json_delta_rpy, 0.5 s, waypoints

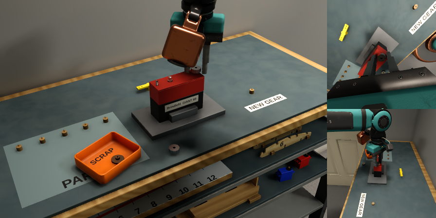R 637 360 129, 0 0 -100, -61 -80 0, 29. Camera 6 755 520, 74 -36 -56, -45 -89 -2

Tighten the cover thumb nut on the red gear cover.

{"arm": {"position": {"x": -0.2, "y": 0.1, "z": -1.0}, "rotation": {"roll": -0.1, "pitch": 0.0, "yaw": -20.2}, "grip": 0.14}}
